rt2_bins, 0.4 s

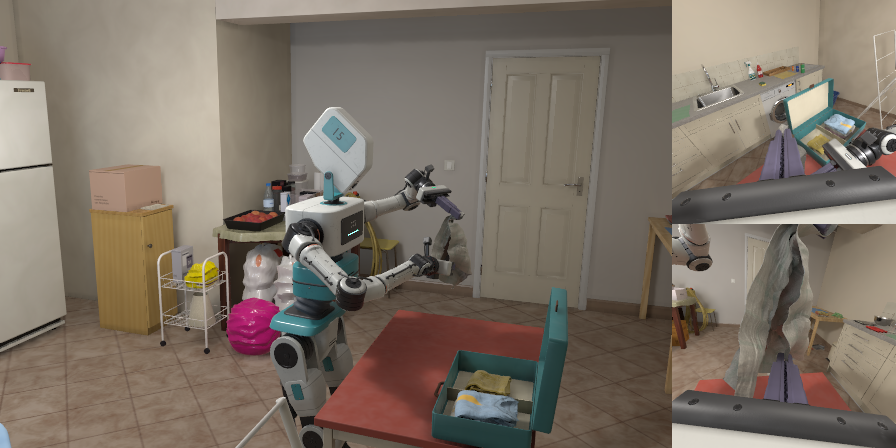R 483 135 292, 20 95 -24, 98 -20 0, 2. L 501 144 485, 79 -45 -41, -49 -87 0, 3. Base. Camera 975 -1963 895, -41 89 -21, 91 42 0

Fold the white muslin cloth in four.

0 128 117 126 119 125 130 255 126 129 125 128 130 132 247 128 128 128
